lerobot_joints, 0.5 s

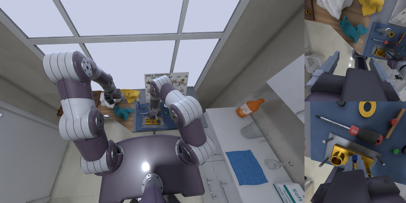R joints -24 49 38 88 8 4 -13, 375 -47 68, 1 2 -100, 49 -87 -1, 14. L joints 4 30 6 113 0 31 -5, 430 216 289, -1 0 -100, 0 -100 0, 94. Torso joints 928. Base. Camera 13 -5 920, 53 -5 -84, -9 -100 0
{"right_j1.pos": -24.0, "right_j2.pos": 49.1, "right_j3.pos": 38.2, "right_j4.pos": 87.5, "right_j5.pos": 8.1, "right_j6.pos": 4.1, "right_j7.pos": -13.2, "right_grip.pos": 14, "left_j1.pos": 4.3, "left_j2.pos": 29.7, "left_j3.pos": 6.4, "left_j4.pos": 112.8, "left_j5.pos": 0.3, "left_j6.pos": 31.3, "left_j7.pos": -4.5, "left_grip.pos": 100, "t1.pos": 928.1, "forward.pos": 0.0, "left.pos": 0.0, "turn_left.pos": 0.0}

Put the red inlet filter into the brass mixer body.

{"right_j1.pos": -23.9, "right_j2.pos": 48.3, "right_j3.pos": 37.9, "right_j4.pos": 88.3, "right_j5.pos": 7.5, "right_j6.pos": 4.5, "right_j7.pos": -12.7, "right_grip.pos": 26, "left_j1.pos": 4.2, "left_j2.pos": 29.7, "left_j3.pos": 6.4, "left_j4.pos": 112.8, "left_j5.pos": 0.3, "left_j6.pos": 31.2, "left_j7.pos": -4.5, "left_grip.pos": 100, "t1.pos": 928.3, "forward.pos": -0.1, "left.pos": 0.0, "turn_left.pos": 0.0}
